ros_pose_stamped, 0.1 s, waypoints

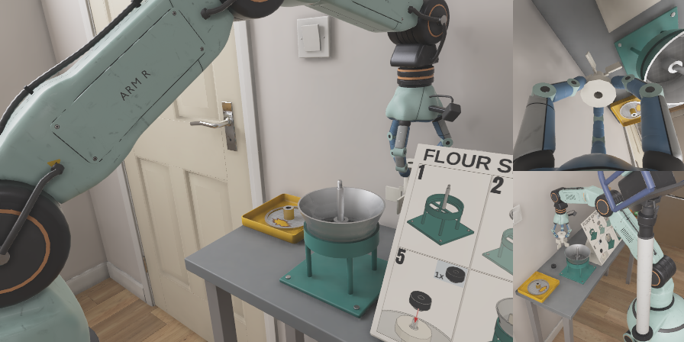R 617 -12 190, 1 0 -100, -69 72 -1, 45, tips 0 -29 146, 26 15 146, -28 16 146. Base. Camera 3 -443 457, 50 80 -34, 83 -56 -9
pose: {position: {x: 0.6174, y: -0.0117, z: 0.1896}, orientation: {x: -0.373, y: 0.928, z: -0.002, w: 0.006}}
gripper: {position: 0.0449}
thumb: {thumb_x: 0.0000, thumb_y: -0.0291, thumb_z: 0.1462}
index: {index_x: 0.0257, index_y: 0.0149, index_z: 0.1460}
middle: {middle_x: -0.0282, middle_y: 0.0163, middle_z: 0.1464}
base: {forward: 0.0000, left: 0.0000, turn_left: 0.000}

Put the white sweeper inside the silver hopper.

pose: {position: {x: 0.5896, y: -0.0067, z: 0.2521}, orientation: {x: -0.373, y: 0.928, z: -0.001, w: 0.004}}
gripper: {position: 0.0306}
thumb: {thumb_x: 0.0000, thumb_y: -0.0126, thumb_z: 0.1400}
index: {index_x: 0.0060, index_y: 0.0040, index_z: 0.1371}
middle: {middle_x: -0.0077, middle_y: 0.0047, middle_z: 0.1377}
base: {forward: -0.0004, left: 0.0000, turn_left: 0.000}
